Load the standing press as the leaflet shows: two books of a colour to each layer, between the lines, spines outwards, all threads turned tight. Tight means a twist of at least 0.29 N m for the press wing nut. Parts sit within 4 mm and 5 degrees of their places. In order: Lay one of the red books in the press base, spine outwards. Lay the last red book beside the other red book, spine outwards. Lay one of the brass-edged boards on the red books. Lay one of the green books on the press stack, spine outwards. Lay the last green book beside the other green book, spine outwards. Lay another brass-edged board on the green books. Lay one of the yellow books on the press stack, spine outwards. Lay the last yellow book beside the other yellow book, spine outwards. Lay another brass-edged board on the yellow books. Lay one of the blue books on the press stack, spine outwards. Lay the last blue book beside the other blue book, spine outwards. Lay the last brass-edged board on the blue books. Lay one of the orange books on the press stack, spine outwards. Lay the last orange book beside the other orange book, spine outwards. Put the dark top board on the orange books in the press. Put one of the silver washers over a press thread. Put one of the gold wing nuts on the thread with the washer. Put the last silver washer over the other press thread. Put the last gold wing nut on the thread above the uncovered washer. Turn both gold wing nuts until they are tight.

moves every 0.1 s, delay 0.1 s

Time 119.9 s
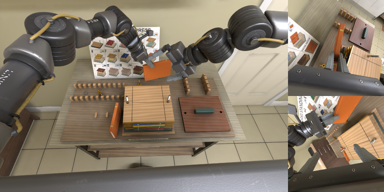C557 R516604347435571527565570472110e621548317 L509629380558581500529479406014e435555326

L486470475484478489500
L488473467485478489500
L488475460485478490500
L489477456484478490500
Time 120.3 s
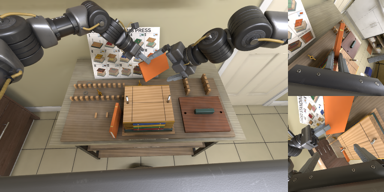C557 R516604347435571527565570472110e621548317 L505618372568573503549458424014e415557323

L489481455485478491500e450519479
L489485456486478492500e457516479
L490490461487481493500e466515481
L491493469489484493500e475513484
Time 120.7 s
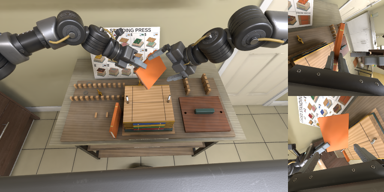C557 R516604347435571527565570472110e621548317 L500609352574565514564437456014e392566313

L494497478492489495500
L496499486495493497500
L499499494498497499500
hold
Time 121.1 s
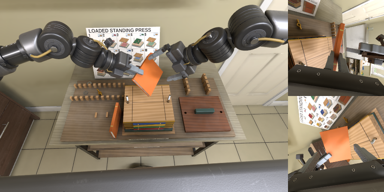C557 R516604347435571527565570472110e622547317 L497608344576563519565429473014e387568309

hold
L500500500
hold
hold
R498502501
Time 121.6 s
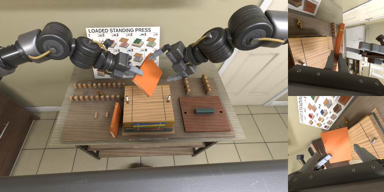C557 R516604347435571527565570472110e621547317 L497608344575563519565429473014e387568310

R495506502
R490512504
R485517506
R482520507
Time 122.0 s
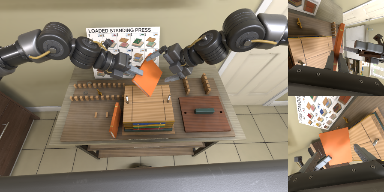C557 R512608349435571527565570472110e618551320 L497608344575563519566430473014e387568310

R483519507e485511510
R488514505
R492509502500501501484
R496505501
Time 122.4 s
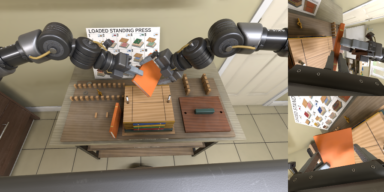C557 R507614351435571527565570472110e613554322 L497608344575563519565429473014e387569309

hold
hold
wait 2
L500499499500500499520
hold
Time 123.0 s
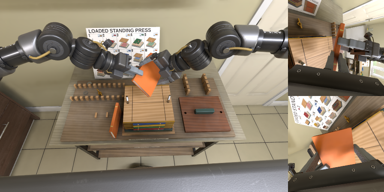C557 R506615351435571527565571472105e612556323 L497608344575563519566430473014e387569309

L499499499500500500500
hold
hold
hold
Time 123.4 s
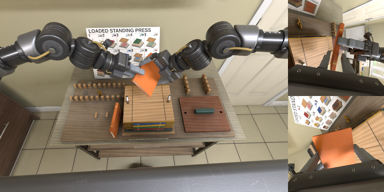C557 R506615351435571527565571472105e612556323 L497608344575563519565430473034e387568309

R502501500 L498498499
R503503500 L494496498500501500500
R505505501498503498500 L490493496501503500500
R507508503495507496500 L488493494503507500500
R508510504492513494500 L486496492506512499500
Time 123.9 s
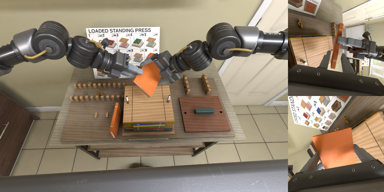C557 R508617351437572528565569468105e611556323 L494606343576563517565430470034e383567307

R508514505490517493500 L486501490507517499504
R506516506488520491500 L489506489509523500500
R504518507487522490500 L492510488511526500500
R501519507486523489500 L493512489512527499500
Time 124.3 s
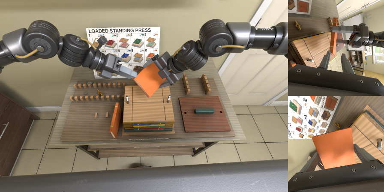C557 R511623354452583530561556443105e602552328 L490607339579561504553434446038e380567306

R498520507486523489500e453490517 L492513488511528499500
R494519505486523489500e450492515 L492513488511528500500
R494519502486523490500 L492513487512528500500
R494516498485523490500 L492513487512528500500
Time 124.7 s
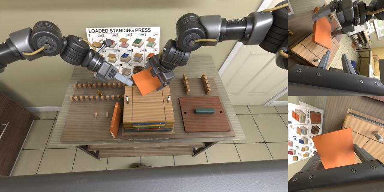C557 R510632356475594524544533417105e583551333 L486613334577561483526445421038e383565308

R497514493485523490500 L492514487512528500500
R498509487487521491500e463492503 L492513489512528499500
R499507482488519492500e469485501 L491514489512528499500e518481514
R501503482490516494500e475484499 L490514488512528500500e520479514
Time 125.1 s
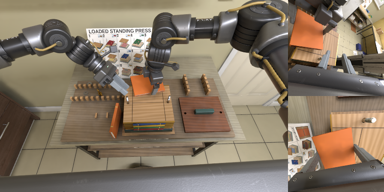C557 R508637354492599511521513403105e570550334 L483617329569565467495458409038e388562311

R502501484492512495500e485487500 L490512489512528500500
R503502489495506497500e492492500 L490514489512528500500
R502503495498503499500e493494499 L491514490512528500500
R501502500499501500500 L490515490512528500500
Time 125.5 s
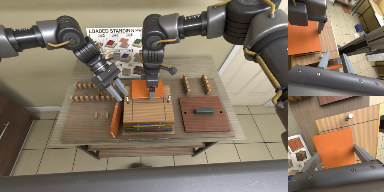C557 R509639347501600500504500400105e562545334 L479624324551572453454476414038e398552318

L490515491512527500500
L489514491512527500500
L489515491512528500500
L490514492512528500500
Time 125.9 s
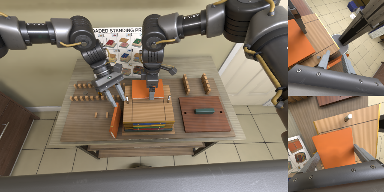C557 R509639347500600499504499400105e562544334 L474630320531580449425489435038e407546321

L490514492512528500500
L490514493512528500500
L489515493512528499500
L490515493511527499500
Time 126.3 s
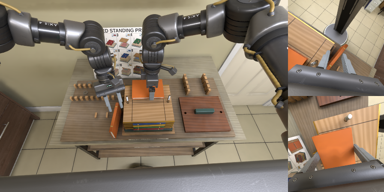C557 R509639347500600499504499400105e562544334 L470636317512589455405497469038e414543323

L491515494511525500500e513492503
L493513496509521500500e514494502
L495512497507516500500
L497509498504509500500
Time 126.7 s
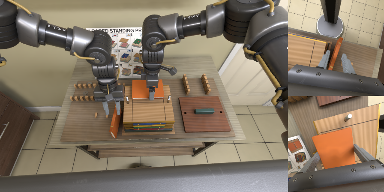C557 R509639347500600499504499400105e562544334 L467642315499594466400500502038e419541324

L498506498502505500500
L499503499501502500500
hold
L500500500
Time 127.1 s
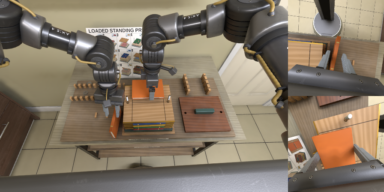C557 R509639347500600499504499400105e562544334 L466644315497595469400500509038e420541324

hold
hold
hold
R499508501 L500504500
R499517503501500500500 L500510499
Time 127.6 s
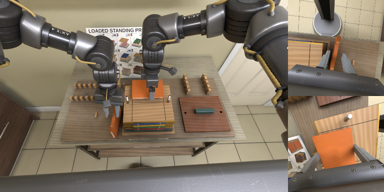C557 R509639347500600500504500400105e562544334 L466644315497595469400500509038e419541324

R500519503 L500519499
R500515502500500500510 L500524500
R500509501 L500521500
L500514500501499500469
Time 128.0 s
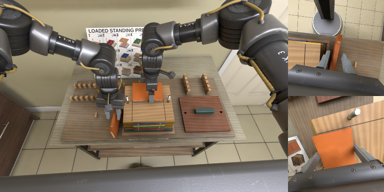C557 R509646348501600500504500400110e560549334 L466653315497595469400500509038e421548324

R500501499 L500508500
R500500499
R501496499 L500501500
R501491500
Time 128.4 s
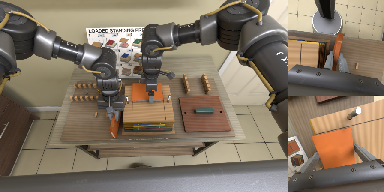C557 R509646348501600500504500400110e560549334 L466655315497595469400500508014e421550325

R501489500
R501487500
R507481498
R514475496
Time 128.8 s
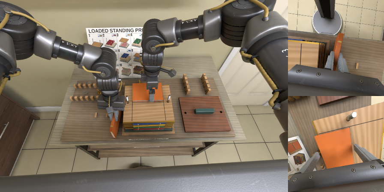C557 R510640348501600500504500400110e563545334 L466655315497595469400500508014e421550324

R527471493 L500497500
R538470491500500500460e539471495 L500492499500500499500
R549475488500500500460e548473492 L499484496501499497500
R556484486500500500460e553482489 L497479493502497493500
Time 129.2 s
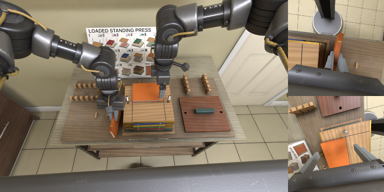C557 R522630345501600501504500400109e573538333 L466653315498595469400501508014e420549324

R558497485500500500460e555495487 L493475487503495488500
R558508485499500500460e553504485 L490473481503493483500
R556520486499500500471e550513484 L486472476504491478500
R554528487e546518483 L485474473504489475500
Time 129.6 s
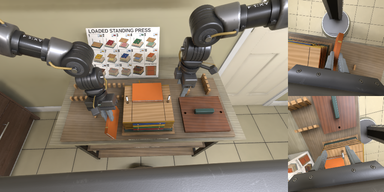C557 R545630340500600500504500400052e595534329 L463643309518595475402519501014e402544319

R552535489 L486474472505489474500
R550539490 L489476473505489474500
R548541491 L495478479507488474500e435521433
R544541493 L503482486508486475500e450524436
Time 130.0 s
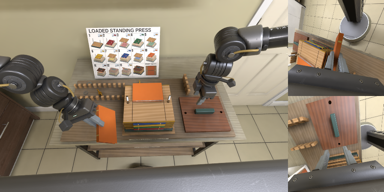C557 R569647335500600500504500400044e618546320 L458632297558581491419557488014e362551290

R535535495 L511486493509485477500
R527529496 L518489499510484478500
R516518498 L522491503511484479500
R509511499 L525492505511483479500
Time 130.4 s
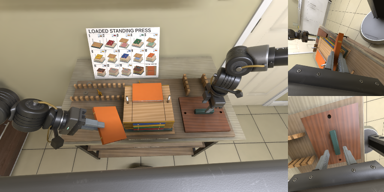C557 R580659334500600500504500400044e625554314 L464627296579559516444581483014e352564271

R503505500 L529493507512482479500
L533494509512481480500
L541495511512480481500e533581499
L548496513511479482500
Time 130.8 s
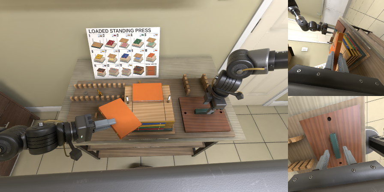C557 R581660334500600500504500400044e626555314 L478624300584531546472595487014e358588268

L552500514511478485500
L551503513510476487500
L546509508508474490500e594591457
L538515504506472493500e596573449
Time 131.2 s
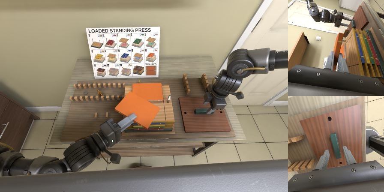C557 R581660334500600500504500400044e626554314 L497625306567509573493600495014e389627258

L531520501505472495500
L525522499504474497500e584537442
L520520498503478498500e569522446
L515517497502483498500e554512454
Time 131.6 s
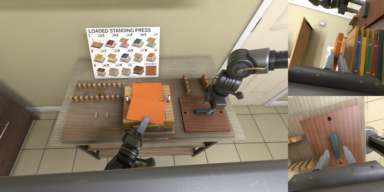C557 R581660334500600500504500400044e625554314 L506634306537502593498600499014e421643237

L510511498501489499500e535505469
L505507499501495499500e518501482
L502503500e507500491
hold
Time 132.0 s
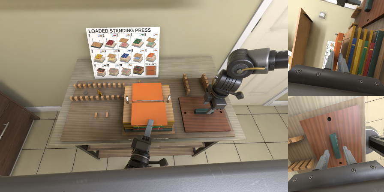C557 R581660334500600500504500400044e625555314 L509638306527500596500600500014e431645228

hold
hold
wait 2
R500504500 L500502500
R500510500 L500506500500500500500
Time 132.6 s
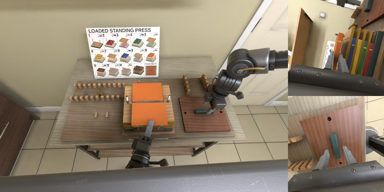C557 R581660334500600500504500400044e625555314 L509638306527500596500600500014e431645228

R501519500 L500512500
R501524500 L500516500
R501521500 L500514500499500500500
R500514500500500500467 L499510500499500500510
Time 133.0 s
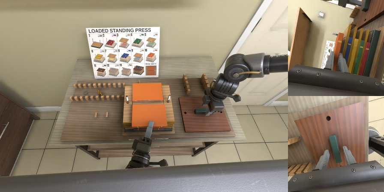C557 R581668334500600500504500400044e624561314 L509643306527500596500600500014e430645227

R500507500 L499505500
R499503499e497501502 L499503499
R499501500e498498502
hold
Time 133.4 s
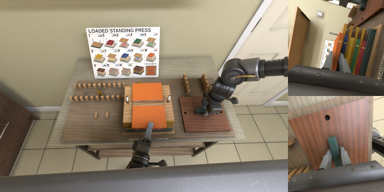C557 R581671334500600500504500400022e623562315 L509645306527501596500600499024e430645227

hold
hold
L501500494
R500500500 L501499488
R500497500 L501498484501500500500
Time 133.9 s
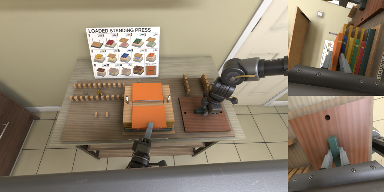C557 R581671334500600500504500400022e623561315 L509645305527501596500600499024e430645226

R500492500 L501496485
R500482500 L501490490
R499474500 L500486497
R499468500 L499489504e501500507
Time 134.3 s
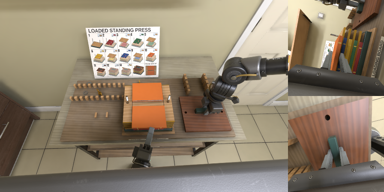C557 R581667333500600500504500400022e624558314 L509642299527500596500600500024e431644222

R499469500 L499495509e501500511
R499475500 L499499514
R500484500 L499501517
R500491500 L499500514
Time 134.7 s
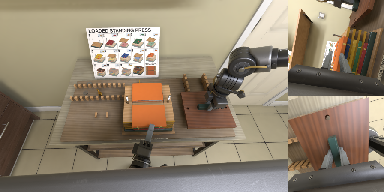C557 R581657334500600500504500400022e626553313 L509641303527500596500600500024e431645225

L500500509
R499498499 L500500504
L499500500
L499500493
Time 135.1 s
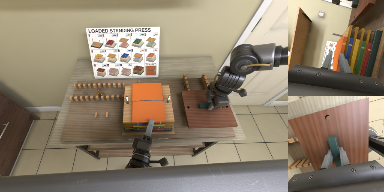C557 R581655334500600500504500400022e626551313 L509641307527500596500600500023e431645228

L500500488
L500500490
hold
hold
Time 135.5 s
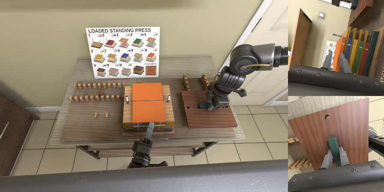C557 R581656334500600500504500400022e626552313 L509641304527500596500600500024e431645226

hold
hold
R499492500 L497500498500501499500
R497486499 L492500496498502498500
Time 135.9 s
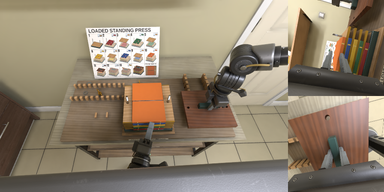C557 R581656334500600500504500400022e626552313 L509641304527500596500600500024e431645226

R494475500 L482502495495505496500
R490465500 L473503494492509494540
R486454501e497471501 L463505494488514492540e430485517
R481449500500500501500e493467502 L457506494485517491540e416474526
